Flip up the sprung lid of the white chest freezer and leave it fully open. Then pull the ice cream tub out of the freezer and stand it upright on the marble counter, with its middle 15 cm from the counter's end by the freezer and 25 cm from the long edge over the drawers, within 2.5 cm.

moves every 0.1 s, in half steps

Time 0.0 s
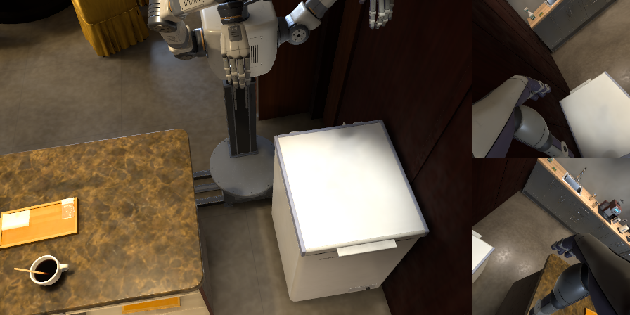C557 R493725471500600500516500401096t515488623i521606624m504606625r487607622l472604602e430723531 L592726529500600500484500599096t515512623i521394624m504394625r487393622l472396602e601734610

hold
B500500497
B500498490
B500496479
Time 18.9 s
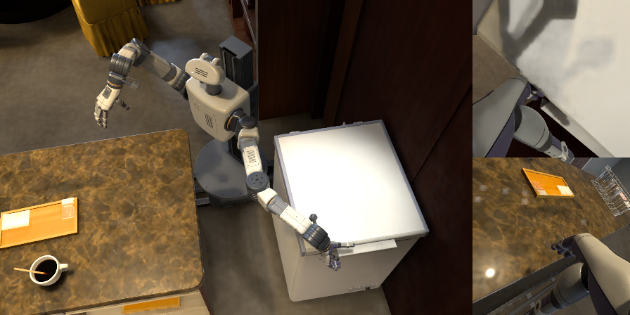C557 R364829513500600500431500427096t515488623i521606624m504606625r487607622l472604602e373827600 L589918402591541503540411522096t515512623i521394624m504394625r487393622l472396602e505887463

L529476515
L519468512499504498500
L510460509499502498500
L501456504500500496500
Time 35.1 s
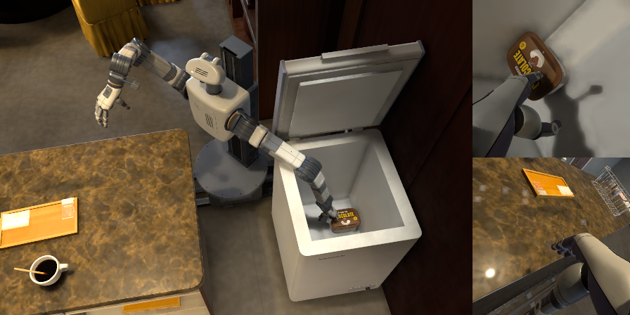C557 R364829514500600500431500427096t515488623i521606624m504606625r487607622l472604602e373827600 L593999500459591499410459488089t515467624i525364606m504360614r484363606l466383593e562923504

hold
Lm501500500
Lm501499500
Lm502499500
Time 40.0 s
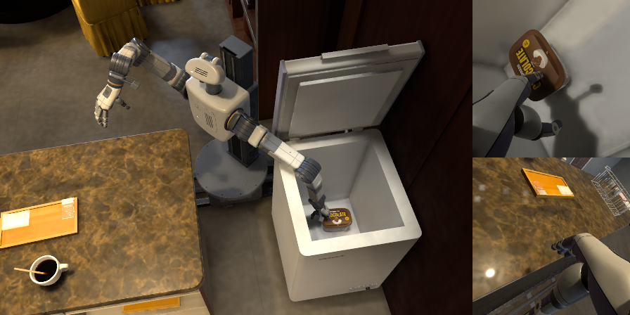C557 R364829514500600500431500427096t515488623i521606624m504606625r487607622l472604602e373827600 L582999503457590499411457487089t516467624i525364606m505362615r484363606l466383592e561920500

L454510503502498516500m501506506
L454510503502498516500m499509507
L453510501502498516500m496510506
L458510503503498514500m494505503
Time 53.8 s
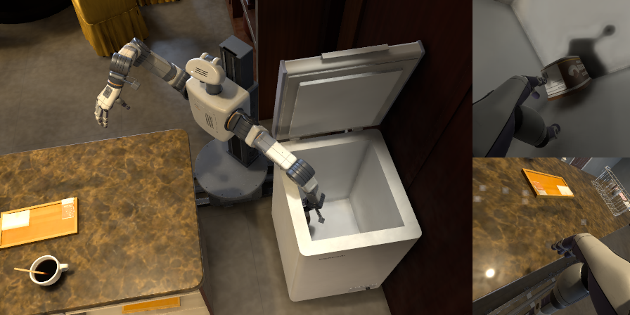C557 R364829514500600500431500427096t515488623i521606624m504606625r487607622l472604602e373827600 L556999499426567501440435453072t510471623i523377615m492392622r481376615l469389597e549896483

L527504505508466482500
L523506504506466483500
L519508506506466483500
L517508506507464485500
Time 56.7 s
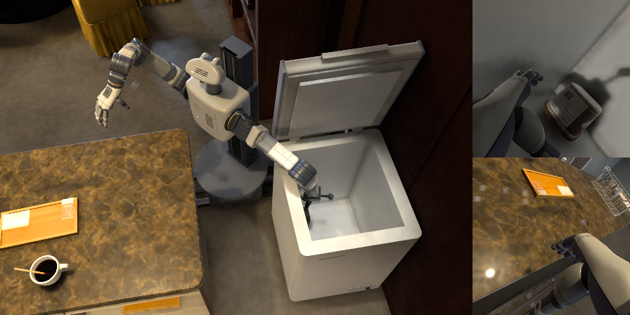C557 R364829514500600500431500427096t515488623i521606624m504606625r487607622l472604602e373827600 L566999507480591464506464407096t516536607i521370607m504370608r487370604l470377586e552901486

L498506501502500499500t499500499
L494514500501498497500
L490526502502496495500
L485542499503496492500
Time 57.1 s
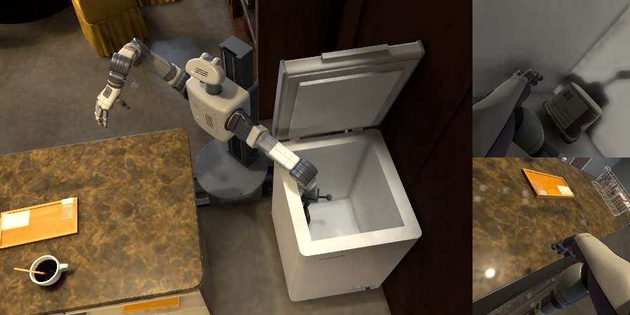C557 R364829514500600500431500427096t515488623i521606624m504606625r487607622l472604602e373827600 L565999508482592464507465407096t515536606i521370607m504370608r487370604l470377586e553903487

L483552500505496492500
L481556496505496492500
L486554497505498496500
L490550497503502503500
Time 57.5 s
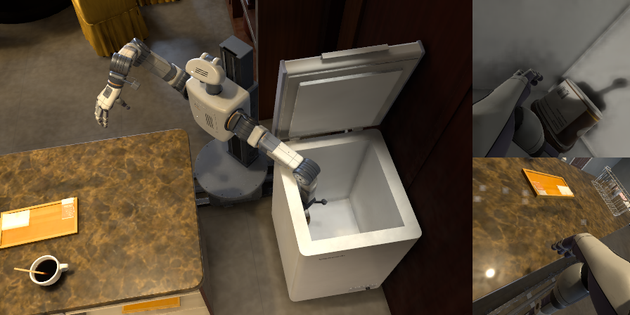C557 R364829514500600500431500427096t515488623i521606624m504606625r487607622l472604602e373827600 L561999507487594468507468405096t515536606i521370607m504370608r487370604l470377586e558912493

L496544501499502509500
L499538503497502514500
L501530504494502513500
L503520501495502508500
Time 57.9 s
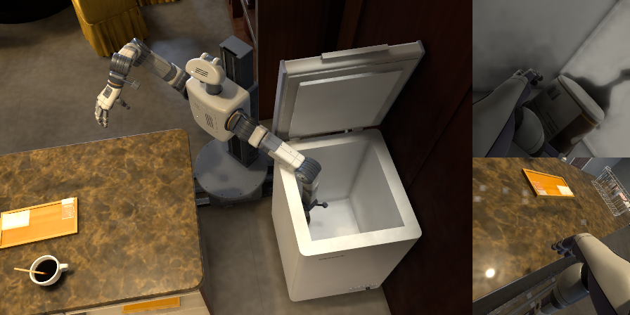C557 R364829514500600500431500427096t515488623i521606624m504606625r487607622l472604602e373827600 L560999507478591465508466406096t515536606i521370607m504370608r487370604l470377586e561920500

L500510500496502506500e500510506
hold
hold
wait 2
Lt500496505i500505505m500505505r500504505l502505506
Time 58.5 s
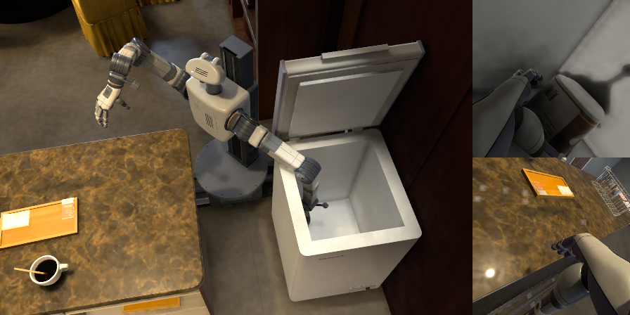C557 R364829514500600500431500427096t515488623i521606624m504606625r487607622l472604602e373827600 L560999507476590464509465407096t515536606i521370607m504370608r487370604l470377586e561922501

hold
Lt500496504i500506505m500505505r500505504l501505505
Lt500497503i500507505m500506504r500507505l500505505
Lt500497502i500506504m500506504l500505505
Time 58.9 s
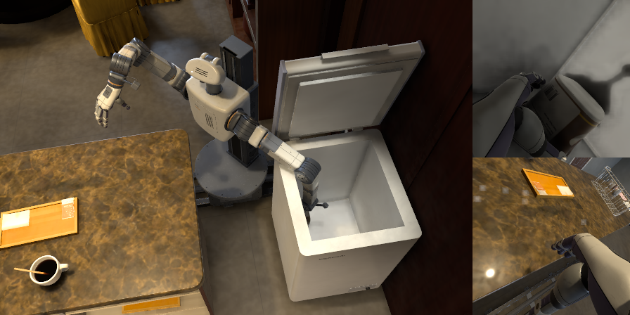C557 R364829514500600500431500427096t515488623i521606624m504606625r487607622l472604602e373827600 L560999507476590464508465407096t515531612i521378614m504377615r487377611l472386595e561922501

Lt500497502i500505504m500506504r500505504l500505504
Lt500496502i500505504m500505504r500505504l500505503
Lt500496502i500505503m500505503r500505504l500509506
Lt500496503i500506504m500505504r500506504
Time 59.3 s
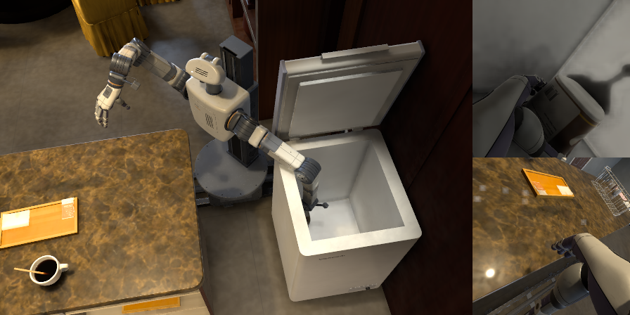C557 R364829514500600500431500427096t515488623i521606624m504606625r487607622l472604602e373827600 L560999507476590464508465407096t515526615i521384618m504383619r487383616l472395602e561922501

Lt500496503i500506503m500505503r500506504
Lt500495503i500505503m500505503r500506503l500504502
Lt500495503i500505503m500506503r500506503
Lt500495503i500504503m500505503r500506502
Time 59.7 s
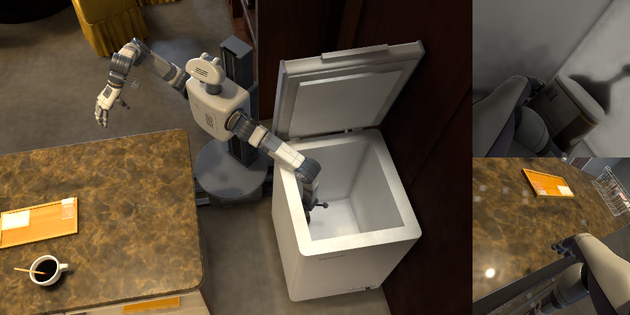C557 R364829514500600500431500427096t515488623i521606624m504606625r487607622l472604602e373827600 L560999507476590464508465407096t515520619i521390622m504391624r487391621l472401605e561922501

Lt500494504i500506503m500505502r500505502l500498499
Lt500493503i500502500m500505501r500504501
Lt500492503m500505500r500506500
Lt500496501m500501500
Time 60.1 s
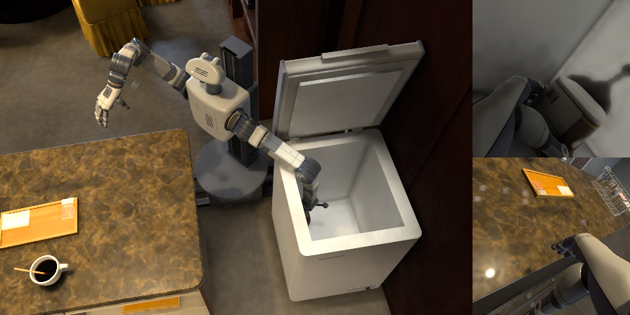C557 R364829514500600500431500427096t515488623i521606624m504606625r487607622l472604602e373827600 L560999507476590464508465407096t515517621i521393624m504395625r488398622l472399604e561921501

Lt501480506i500509503m500504501
Lt501463506i500518504m500509501r500501500l500501500
Lt501449504i500525505m500513501l500501501
Lm500514501r500508501l500498499
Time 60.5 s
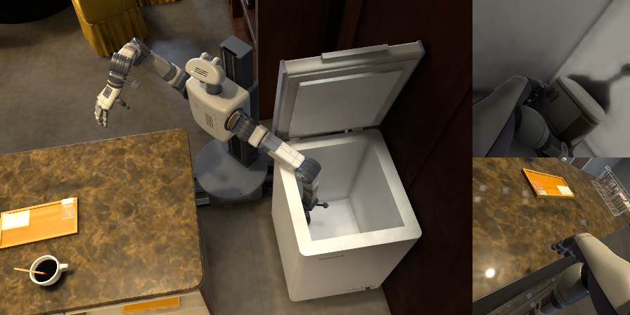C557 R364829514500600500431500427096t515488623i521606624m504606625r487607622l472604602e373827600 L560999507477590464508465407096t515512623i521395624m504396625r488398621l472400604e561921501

Li499526505m500515501r500509502l500496498
Li499527505m500516501r500509502l500498499
Ll500502501
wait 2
L500498500502500499500i500524504m500513500r499506501l500498499
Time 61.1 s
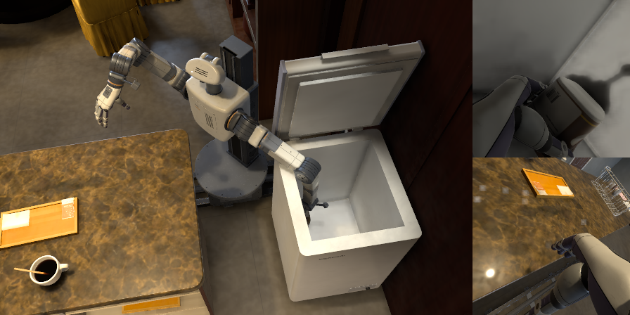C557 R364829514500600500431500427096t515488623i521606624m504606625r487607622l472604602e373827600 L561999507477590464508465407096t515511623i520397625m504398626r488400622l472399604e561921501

L502492499504500499500
L506482500507500495500
L511470502509502495500i500525504r500506501l500501501
L515460499509502495500
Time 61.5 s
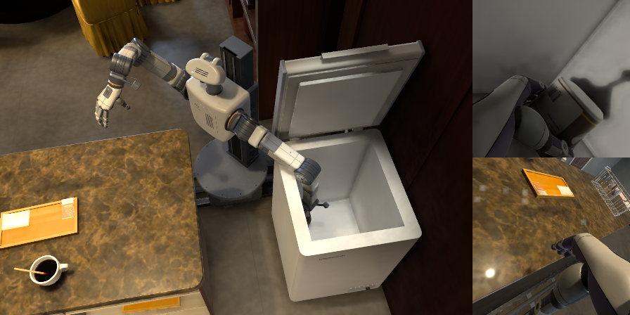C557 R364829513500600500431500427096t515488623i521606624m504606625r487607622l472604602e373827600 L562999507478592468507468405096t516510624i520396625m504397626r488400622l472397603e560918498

L517452500511502494500
L518446495511500494500t499456502m501514500l500499499
L519446495511500496500
L519446495514500497500
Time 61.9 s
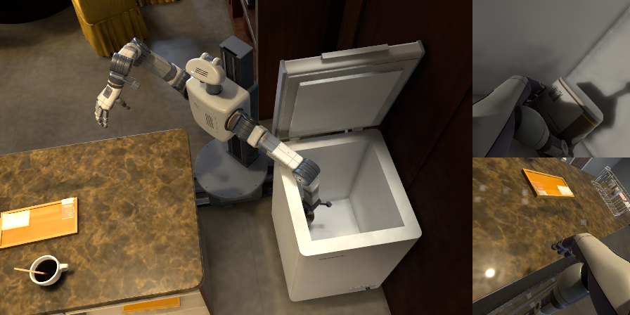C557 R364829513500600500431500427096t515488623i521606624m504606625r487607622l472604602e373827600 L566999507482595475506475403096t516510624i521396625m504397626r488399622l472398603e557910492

L521446492514502497500t498456502l500497498
L520442490513502495500
L522438490511500494500
L522430485511500494500
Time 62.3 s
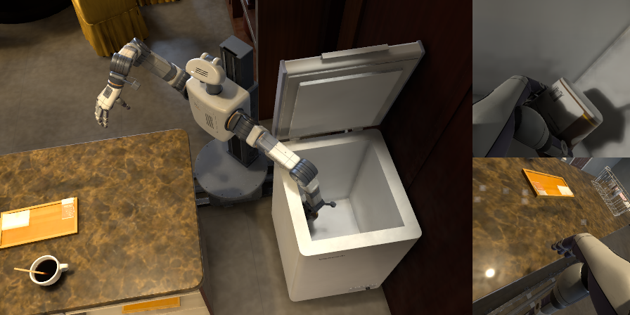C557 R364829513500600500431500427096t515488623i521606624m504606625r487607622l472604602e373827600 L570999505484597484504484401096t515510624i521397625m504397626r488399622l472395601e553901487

L520422480511500494500
L522414474511498494500
L521410475511498494500
L521404475509498495500
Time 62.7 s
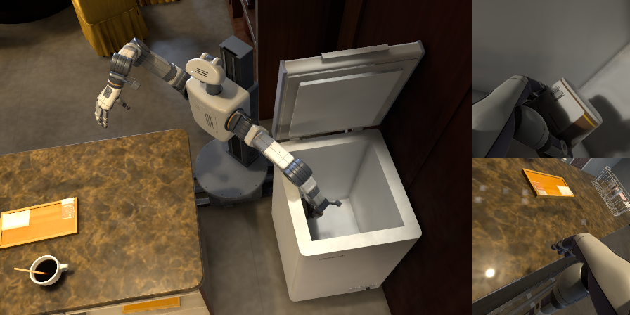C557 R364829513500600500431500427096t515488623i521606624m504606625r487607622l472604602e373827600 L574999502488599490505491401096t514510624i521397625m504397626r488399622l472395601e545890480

L518402474507496495500
L515396473505494496500
L512392470503494497500t499457503i500523504m501514501r499508501
L510388470501494497500
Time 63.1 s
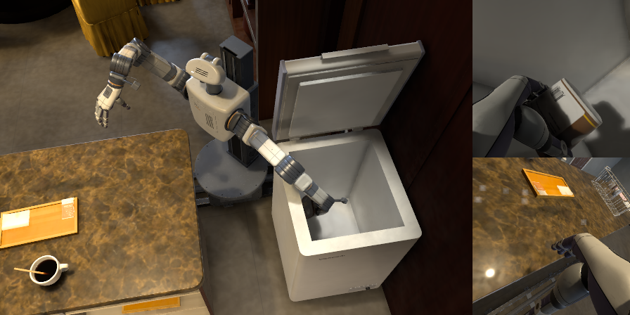C557 R364829513500600500431500427096t515488623i521606624m504606625r487607622l472604602e373827600 L578995496491599494508495400096t514510624i521397625m504397626r488399622l472395601e535876477

L508388471499492496500
L506390472497492497500
L504390471493492498500t501458503
L502390471493490498500
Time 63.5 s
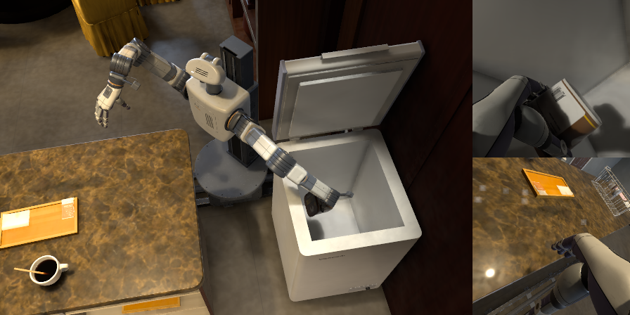C557 R364829513500600500431500427096t515488623i521606624m504606625r487607622l472604602e373827600 L580969489493599491514492401096t514510623i521398625m504398626r488399622l472395601e526863478

L502388471493490498500
L501390470491490499500
L499388468489490498500
L496390472489490498500
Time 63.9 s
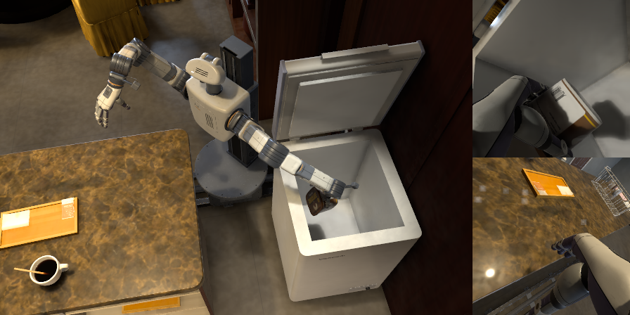C557 R364829513500600500431500427096t515488623i521606624m504606625r487607622l472604602e373827600 L580947482495599484522485403096t515510624i521398625m504397626r488399622l472395601e519852482

L493390471488488496500e471450530
L492392469486486497500
L490392468484486497500
L487398466483486496500e461476510
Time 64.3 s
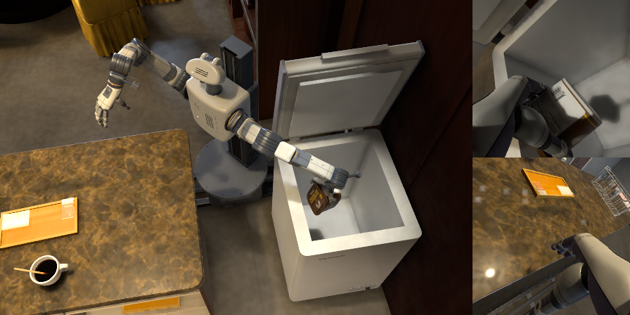C557 R364829514500600500431500427096t515488623i521606624m504606625r487607622l472604602e373827600 L578924475499596474530475408096t515510624i521398625m504397626r488399622l472395601e512842488

L487408466483488496500e461484504
L489430472488490496500e474486505
L492454484492492497500e489486511
L498476494t500460503r499509502e496494506
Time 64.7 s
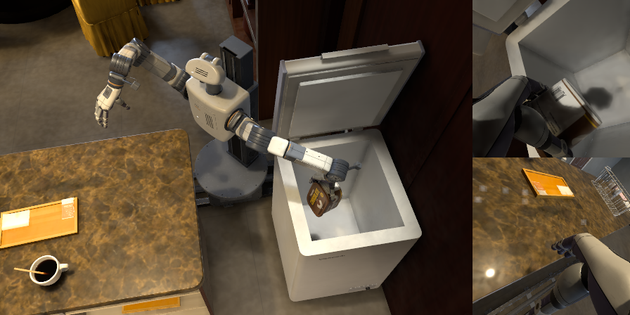C557 R364829513500600500431500427096t515488623i521606624m504606625r487607622l472604602e373827600 L576909469504594465537466413096t515510624i521398625m504397626r488399622l472395601e507839489

L499488498
hold
hold
Lt499460503r499507501
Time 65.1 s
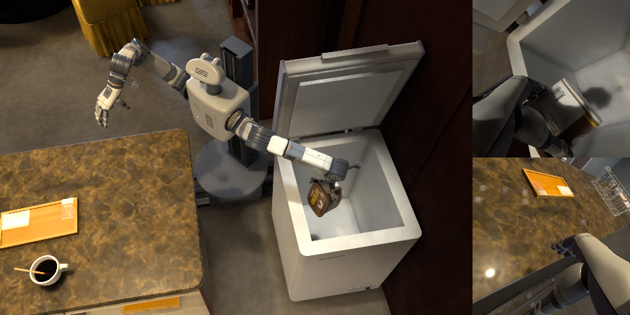C557 R364829513500600500431500427096t515488623i521606624m504606625r487607622l472604602e373827600 L576908468504594465537466414096t515510624i521398625m504398626r488399622l472395601e506839489

R499494503e500494500 L499492503e501492502
R498486501e500484500 L501482502e501482502
R498474501e498474501 L500470500e500472500
R499464503e498464501 L499460503e500462500
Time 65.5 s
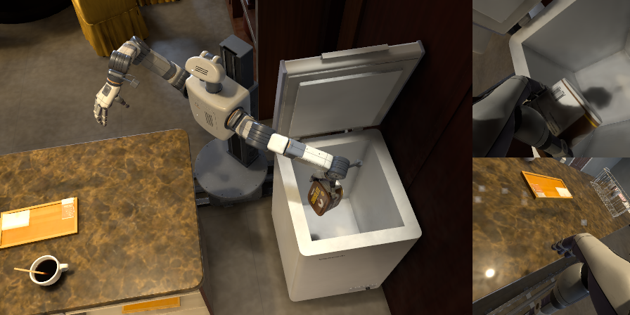C557 R364825513500600500431500427096t515488623i521606624m504606625r487607622l472604602e374824600 L576904468504594465537466414096t515510624i521398625m504398626r488399622l472395601e507836490

R499454503e502458499 L499450503e498458501
R499446503e506456493 L499442503e499454503
R500448500e506456493 L500444500e499456503
R500456500e502456499 L498452501e500456500
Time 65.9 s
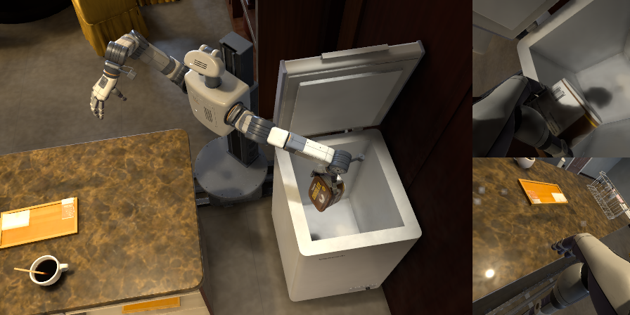C557 R364815514500600500431500427096t515488623i521606624m504606625r487607622l472604602e374815599 L576895468504593465537466414096t515510624i521398625m504397626r488399622l472395601e506826490

R498460501e499456503 L499454503e500456500
R498458501e498458501 L499454503t498461503i500522504m501515501r499508501e500458500
R498456501e500458500 L499452503e500458500
R498456501e502456499 L498452501e500456500
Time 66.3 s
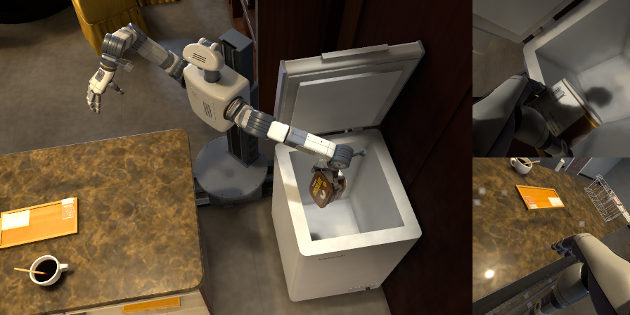C557 R364806513500600500431500427096t515488623i521606624m504606625r487607622l472604602e375806599 L576886469504594465537466414096t515510624i521398625m504398626r488400622l472395601e506817490

R499460503e499458503 L498456501e500458500
R499458503e500458500 L500454500e500458500
R499460503e498458501 L499456503e500458500
R498460501e500458500 L499456503e500458500
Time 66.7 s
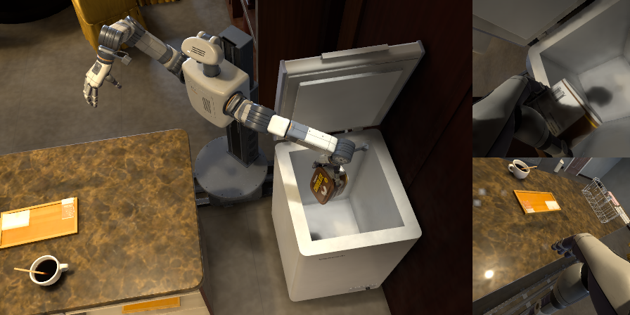C557 R364796514500600500431500427096t515488623i521606624m504606625r487607622l472604602e375797599 L576876469504594465537466414096t515510624i521398625m504398626r488400622l472395601e506808490

R498458501e500458500 L499454503e500458500
R498458501e500458500 L500454500e500458500
R501458502e500458500 L498454501e500458500
R499460503e498458501 L499456503e500458500
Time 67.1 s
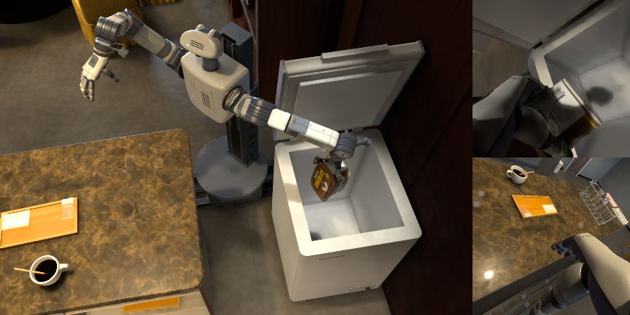C557 R364787513500600500431500427096t515488623i521606624m504606625r487607622l472604602e375788599 L576867468504594465537466414096t515510624i521398625m504398626r488400622l472395601e506799490

R498460501e498458501 L499454503e498458501
R498458501e498458501 L499454503e500456500
R498460501e498456501 L498454501e500456500
R499466503e494458507 L498462501e500458500
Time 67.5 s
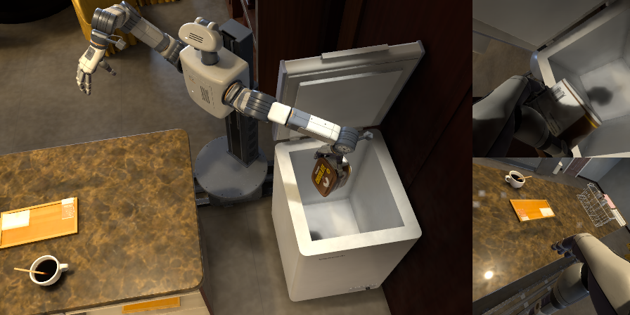C557 R364779513500600500431500427096t515488623i521606624m504606625r487607622l472604602e374779599 L576858468504594465537466414096t515510624i521398625m504398626r488400622l472395601e506790490

R499476503e492466507 L499472503e501466497
R499486503e495480504 L499482503e501482497
R498496501 Lt498462503m502514500r498509502
hold
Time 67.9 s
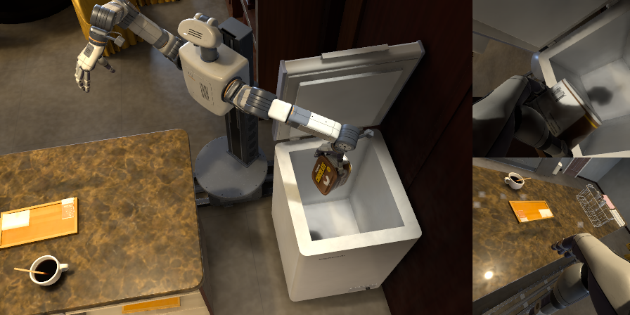C557 R364776514500600500431500427096t515488623i521606624m504606625r487607622l472604602e373775600 L576856469504594465537466414096t515510624i521398625m504398626r488400622l472395601e506786489

hold
Lt499461503i500521503r499507501
hold
L492494497498500501500
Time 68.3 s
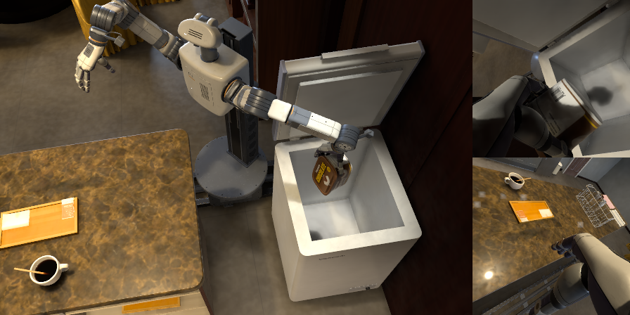C557 R364776513500600500431500427096t515488623i521606624m504606625r487607622l472604602e373775600 L576856469504594465537466414096t514511623i521398626m505398626r488400623l472395601e506786489

L481496488496500501500
L460498474493498505500
L438500460491496510500
L419498450490496512500
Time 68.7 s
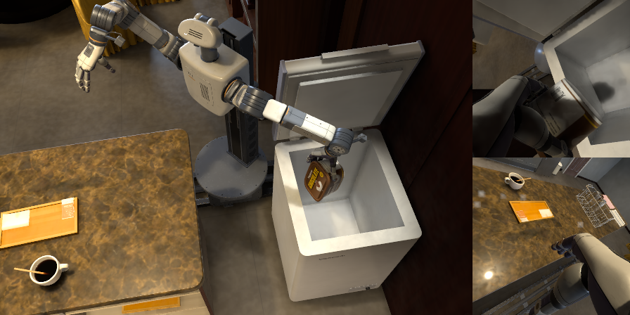C557 R364776513500600500431500427096t515488623i521606624m504606625r487607622l472604602e373775600 L569857463501592461540464416096t515510624i521398625m505398626r488400623l472395601e503785490

L410496444488498513500
L407490446488496513500
L404486449488496513500
L401480454488496513500e456484519
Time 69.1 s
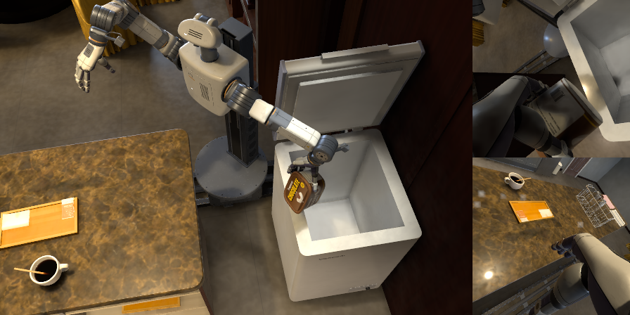C557 R364776513500600500431500427096t515488623i521606624m504606625r487607622l472604602e373775600 L546855449493588452546460421096t515510624i521398625m505398626r488400623l472395601e493783491

L400476457490496512500e457484521
L400470461490496514500
L399466466490498514500
L401462469490498512500
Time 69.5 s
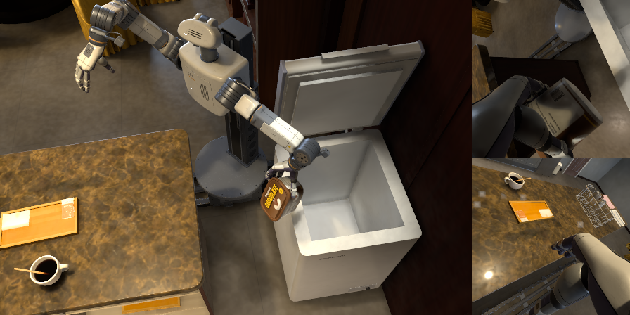C557 R364776513500600500431500427096t515488623i521606624m504606625r487607622l472604602e373775600 L525850441486583446552460425096t515510624i521398625m505398626r488400623l472395601e483780495

L400460474492496512500
L402456479493496511500
L402452484494496513500t499461503m500515501
L401450488492496514500e459486539
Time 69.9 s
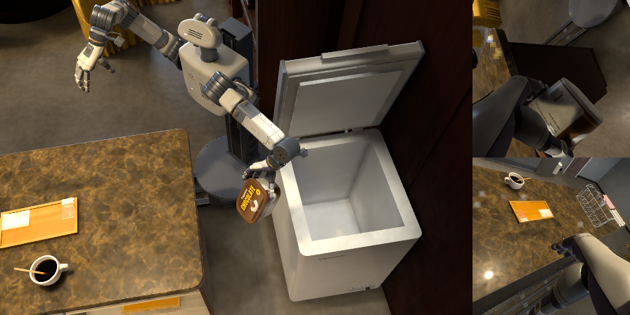C557 R364776513500600500431500427096t515488623i521606624m504606625r487607622l472604602e373775600 L504841436481579442558461428096t515510624i521398625m505398626r488400623l472395601e472779501

L401448493493496511500e461486543
L402444496493496511500
L402442501493496511500
L403442505495496510500e482480558
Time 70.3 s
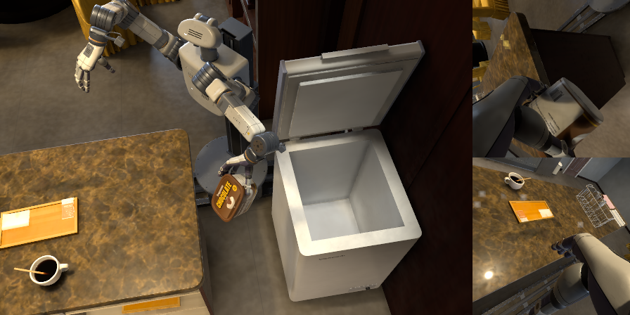C557 R364776513500600500431500427096t515488623i521606624m504606625r487607622l472604602e373775600 L483830434478575438563463432096t515510624i521398625m505398626r488400623l472395601e463777510

L405442510495496508500e507466570
L408440516497498508500e519462574
L405440521499498509500e526468567
L405446521499498509500e530474557
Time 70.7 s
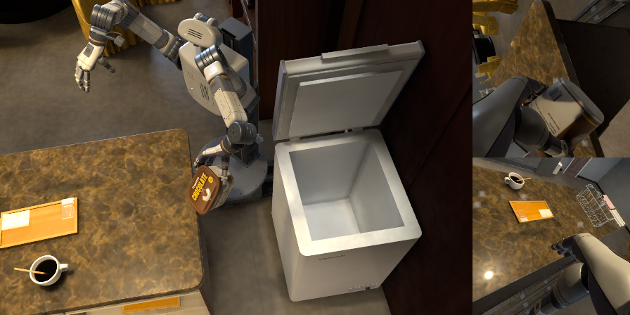C557 R364776514500600500431500427096t515488623i521606624m504606625r487607622l472604602e373775600 L462818437475574437567466434096t516510624i521397625m505398626r488400623l472395601e465770524

L403450520501498508500e533478547
L407460508503500507500e532484522
L407472486e532492490
L410486461501502504500e525504458
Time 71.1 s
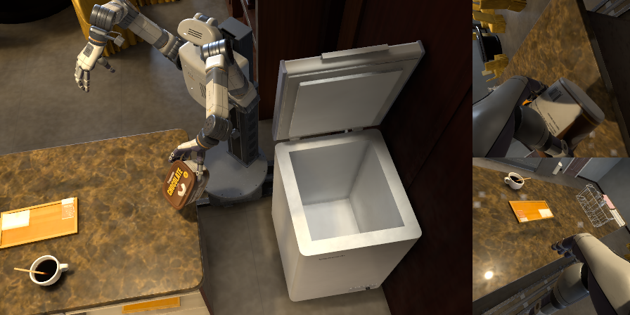C557 R364776514500600500431500427096t515488623i521606624m504606625r487607622l472604602e373775600 L442812437473574438568469433096t516510624i521397625m505398626r488400623l472395601e471767529

L410494442e491520437
L412500433501500502500e454536430
L412502431e436550426
L412504431t497461503e433562425
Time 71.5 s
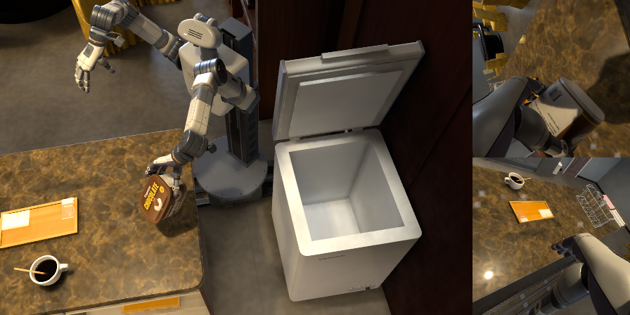C557 R364776513500600500431500427096t515488623i521606624m504606625r487607622l472604602e373775600 L423812422472574439568471433096t516510624i521398625m505398626r488400623l472395601e464774514

L416504431496500501500e447568422
L422508435e459572421
L432514440e475574424
L446518454e485566437
